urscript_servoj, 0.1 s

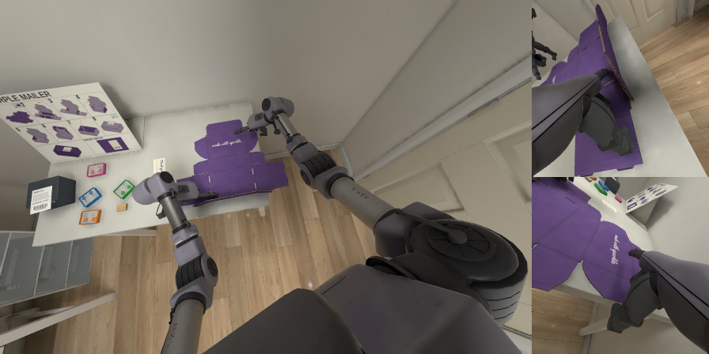R joints 40 6 48 43 -68 -68, 642 -226 812, 5 7 -100, 57 82 8, 59, tips 16 17 109, 30 143 97, 5 40 64, -11 38 59, -27 36 54. L joints 25 -5 72 22 -100 -93, 503 174 795, 3 18 -98, 15 97 18, 63, tips 17 -17 107, 31 -150 87, 5 -40 64, -11 -37 58, -27 -36 54. Torso joints 578. Base. Camera 205 -26 1583, 27 -16 -95, -52 -86 0
servoj([0.6974, 0.1089, 0.8310, 0.7472, -1.1927, -1.1800]) # right
rq_move(97) # right
set_thumb([0.016, 0.017, 0.109]) # right
set_index([0.030, 0.143, 0.097]) # right
set_middle([0.005, 0.040, 0.064]) # right
set_ring([-0.011, 0.038, 0.059]) # right
set_little([-0.027, 0.036, 0.054]) # right
servoj([0.4364, -0.0907, 1.2612, 0.3820, -1.7420, -1.6224]) # left
rq_move(89) # left
set_thumb([0.017, -0.017, 0.107]) # left
set_index([0.031, -0.150, 0.087]) # left
set_middle([0.005, -0.040, 0.064]) # left
set_ring([-0.011, -0.037, 0.058]) # left
set_little([-0.027, -0.036, 0.054]) # left
set_torso([0.578])
set_base([0.000, 0.000, 0.0000])

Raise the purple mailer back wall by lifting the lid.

servoj([0.6050, 0.1230, 0.9867, 0.7573, -1.2364, -1.1363]) # right
set_thumb([0.015, 0.018, 0.108]) # right
set_index([0.030, 0.144, 0.097]) # right
set_ring([-0.011, 0.038, 0.060]) # right
servoj([0.4181, -0.1122, 1.2489, 0.3184, -1.7006, -1.6195]) # left
rq_move(129) # left
set_thumb([0.016, -0.017, 0.108]) # left
set_index([0.030, -0.139, 0.101]) # left
set_ring([-0.011, -0.038, 0.059]) # left
set_little([-0.027, -0.037, 0.055]) # left
set_torso([0.577])
set_base([0.000, 0.000, 0.0001])
